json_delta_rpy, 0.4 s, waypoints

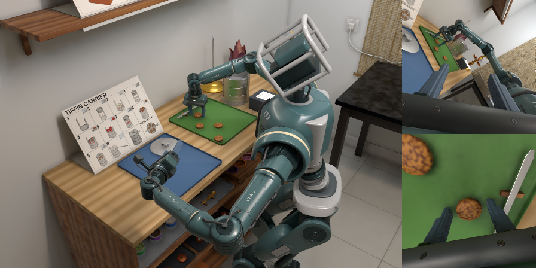R 539 -400 21, -1 -14 -99, 100 -4 0, 59. L 429 194 245, 3 -100 0, -70 -2 71, 68. Base. Camera -11 1172 1050, 26 -78 -57, -95 -30 -3

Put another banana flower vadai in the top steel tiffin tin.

{"right": {"position": {"x": -0.1, "y": 0.0, "z": -2.6}, "grip": 0.36}, "left": {"position": {"x": 0.1, "y": 0.0, "z": 0.0}, "rotation": {"roll": 0.1, "pitch": -0.5, "yaw": 0.0}}}
